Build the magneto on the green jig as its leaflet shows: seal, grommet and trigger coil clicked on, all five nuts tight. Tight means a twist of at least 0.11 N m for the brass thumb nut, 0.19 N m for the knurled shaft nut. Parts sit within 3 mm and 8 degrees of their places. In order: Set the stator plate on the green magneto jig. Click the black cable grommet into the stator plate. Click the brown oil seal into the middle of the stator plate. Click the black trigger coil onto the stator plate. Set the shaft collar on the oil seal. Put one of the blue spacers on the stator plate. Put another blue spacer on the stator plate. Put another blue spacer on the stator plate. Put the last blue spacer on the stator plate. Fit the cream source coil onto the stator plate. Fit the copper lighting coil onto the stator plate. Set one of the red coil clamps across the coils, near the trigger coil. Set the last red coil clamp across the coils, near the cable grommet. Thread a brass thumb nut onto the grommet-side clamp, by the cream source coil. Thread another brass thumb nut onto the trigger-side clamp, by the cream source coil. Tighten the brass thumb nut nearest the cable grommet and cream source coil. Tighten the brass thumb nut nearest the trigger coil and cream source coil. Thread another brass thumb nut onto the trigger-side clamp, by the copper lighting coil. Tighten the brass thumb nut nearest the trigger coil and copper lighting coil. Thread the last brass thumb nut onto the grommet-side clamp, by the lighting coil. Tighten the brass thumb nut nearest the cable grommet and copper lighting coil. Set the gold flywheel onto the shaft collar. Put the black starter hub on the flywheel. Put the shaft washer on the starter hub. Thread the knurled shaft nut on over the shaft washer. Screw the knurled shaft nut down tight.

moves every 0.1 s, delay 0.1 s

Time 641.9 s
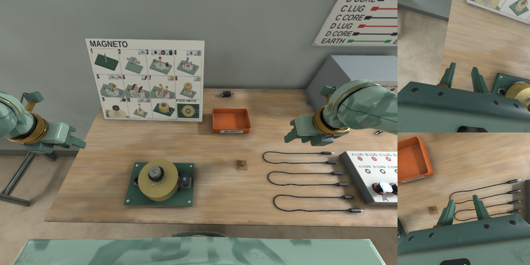C555 R574604313500597526600500500042e632547255 L404606308500597526600500500038e361538237 E500555

done
